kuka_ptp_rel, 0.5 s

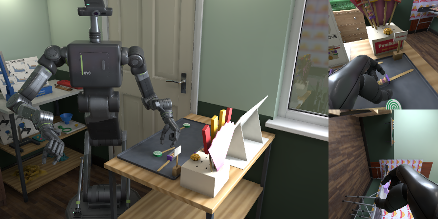R joints 38 31 -51 92 22 -36 -25, 600 -120 134, 72 -19 -67, 38 91 15, 22, tips 15 21 125, 15 73 126, 6 43 74, -10 40 66, -21 39 60. L joints -23 14 26 125 20 -59 51, 349 391 83, 44 -34 -83, -61 -79 0, 27, tips 15 -17 125, 16 -75 126, 6 -44 74, -10 -40 66, -21 -39 60. Torso joints 381. Base. Camera 1742 286 789, -94 6 -35, 6 100 2

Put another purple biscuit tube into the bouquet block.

R: GRIP(21.6)
L: PTP_REL {A1 0.91, A2 0.08, A3 2.18, A4 -2.68, A5 -2.23, A6 -0.82, A7 1.02}
L: GRIP(25.7)
L: SET_thumb({thumb_x -0.5, thumb_y 2.8, thumb_z 0.4})
L: SET_index({index_x -0.9, index_y -4.0, index_z 0.5})
L: SET_middle({middle_x 1.0, middle_y -0.1, middle_z -0.2})
